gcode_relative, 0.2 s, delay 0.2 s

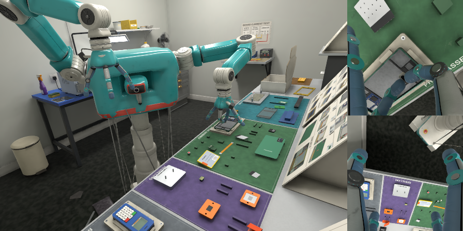R 397 -136 287, 0 0 -100, 0 100 0, 126, tips 0 -73 123, 72 0 123, 0 72 123, -72 0 123. L 350 331 46, 4 2 -100, 55 -84 1, 4, tips 0 8 111, 87 0 116, 0 -9 111, -86 0 116. Base. Camera 1071 -146 447, -88 29 -39, 34 94 -7

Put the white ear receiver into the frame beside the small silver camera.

T2 G91 G1 X-15.4 Y33.7 Z-6.8 A-0.2 B0.4 C0.0 S0.0
